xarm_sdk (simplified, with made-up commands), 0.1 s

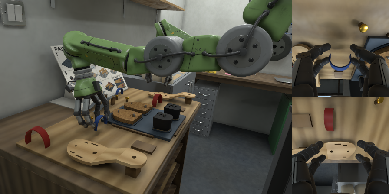R 481 -258 113, 0 0 -100, 100 0 0, 76, tips 19 -46 147, 18 46 147, -18 46 147, -18 -46 147. L 543 171 54, -28 1 -96, -2 -100 0, 42, tips 18 29 147, 18 -29 147, -18 -33 147, -18 33 147. Base. Camera 155 671 365, 36 -87 -33, -91 -41 7
right.set_servo_cartesian([480.5, -257.7, 113.4, 179.7, 0.0, 89.8])
right.set_gripper_position(511)
right.move_thumb(18.6, -45.9, 147.2)
right.move_index(18.4, 46.0, 147.2)
right.move_middle(-18.4, 45.7, 147.2)
right.move_ring(-18.4, -45.6, 146.9)
left.set_servo_cartesian([543.2, 171.1, 53.9, -180.0, 16.3, -0.9])
left.set_gripper_position(286)
left.move_thumb(18.1, 29.1, 146.8)
left.move_index(18.4, -29.3, 146.7)
left.move_middle(-18.4, -32.9, 146.7)
left.move_ring(-18.4, 33.0, 146.8)
base.move(0.0, 0.0, 0.0)

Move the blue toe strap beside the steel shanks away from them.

right.set_servo_cartesian([480.6, -257.7, 113.4, 179.8, 0.0, 89.8])
right.set_gripper_position(786)
right.move_thumb(18.6, -70.8, 147.2)
right.move_index(18.4, 71.0, 147.2)
right.move_middle(-18.4, 70.6, 147.2)
right.move_ring(-18.4, -70.6, 146.9)
left.set_gripper_position(288)
left.move_thumb(18.2, 29.4, 146.9)
left.move_index(18.4, -29.5, 147.0)
left.move_middle(-18.4, -1.9, 137.7)
left.move_ring(-18.4, 2.1, 136.8)
